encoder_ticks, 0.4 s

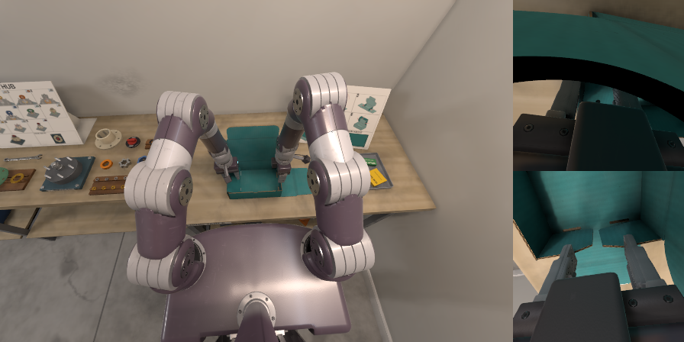R joints -9 46 7 114 -2 11 -80, 417 -135 933, 3 0 -100, 100 2 3, 62. L joints -12 45 21 98 26 16 -13, 427 83 907, -1 -12 -99, 0 -99 12, 43. Torso joints 811. Base. Camera 6 -3 1670, 50 -3 -86, -6 -100 0
1949,2572,2125,3349,2022,2177,1138,62,1910,2556,2290,3167,2343,2231,1900,43,811,0,0,2048

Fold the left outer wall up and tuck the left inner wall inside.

1950,2588,2128,3339,2027,2175,1132,63,1853,2613,2224,3181,1945,2232,2343,30,810,0,0,2048
